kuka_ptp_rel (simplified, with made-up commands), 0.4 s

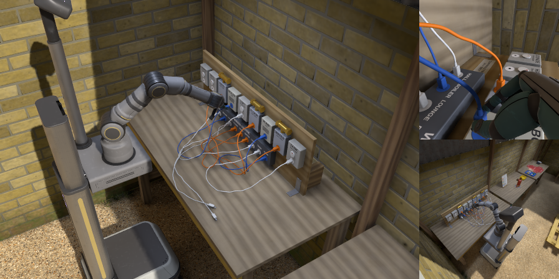R joints 21 41 18 88 -114 -37 13, 639 41 179, 71 0 -70, 0 100 0, 4, tips 13 26 105, 14 47 106, 6 38 53. Torso joints 584. Base. Camera -239 -1375 1318, 38 68 -63, 87 -49 -1

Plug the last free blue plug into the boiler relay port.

PTP_REL {A1 -1.13, A2 1.12, A3 -0.98, A4 -2.40, A5 -1.25, A6 -0.49, A7 2.32}
GRIP(0.0)
